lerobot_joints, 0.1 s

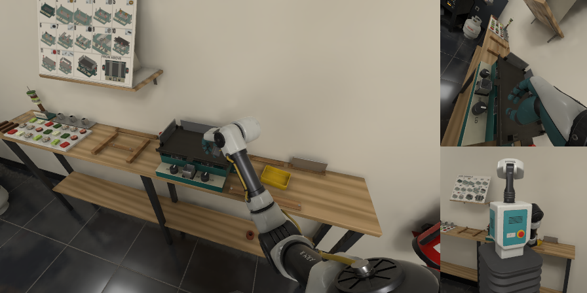R joints 27 16 103 27 -81 -16, 576 -276 154, 20 -1 -98, 92 36 18, 16, tips 15 31 124, 24 62 125, 7 62 125, -10 40 66, -21 39 59. Torso joints 391. Base. Head -28 40. Camera 75 -43 662, 67 -36 -65, -47 -88 1
{"j1.pos": 26.6, "j2.pos": 16.1, "j3.pos": 103.4, "j4.pos": 26.9, "j5.pos": -81.3, "j6.pos": -15.5, "grip.pos": 17, "thumb_x.pos": 15.1, "thumb_y.pos": 31.1, "thumb_z.pos": 124.2, "index_x.pos": 24.0, "index_y.pos": 62.4, "index_z.pos": 125.2, "middle_x.pos": 6.5, "middle_y.pos": 62.3, "middle_z.pos": 125.0, "ring_x.pos": -10.2, "ring_y.pos": 40.5, "ring_z.pos": 65.9, "little_x.pos": -21.3, "little_y.pos": 38.8, "little_z.pos": 59.4, "t1.pos": 390.8, "forward.pos": 0.0, "left.pos": 0.0, "turn_left.pos": 0.0, "pan.pos": -27.9, "tilt.pos": 39.9}

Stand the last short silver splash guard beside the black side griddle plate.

{"j1.pos": 22.3, "j2.pos": 22.1, "j3.pos": 107.3, "j4.pos": 27.5, "j5.pos": -77.3, "j6.pos": -8.9, "grip.pos": 17, "thumb_x.pos": 15.3, "thumb_y.pos": 31.0, "thumb_z.pos": 124.2, "index_x.pos": 24.0, "index_y.pos": 62.5, "index_z.pos": 125.2, "middle_x.pos": 6.6, "middle_y.pos": 62.3, "middle_z.pos": 125.0, "ring_x.pos": -10.3, "ring_y.pos": 40.4, "ring_z.pos": 65.8, "little_x.pos": -20.9, "little_y.pos": 38.9, "little_z.pos": 59.5, "t1.pos": 390.8, "forward.pos": 0.2, "left.pos": 0.0, "turn_left.pos": 0.0, "pan.pos": -27.9, "tilt.pos": 39.9}
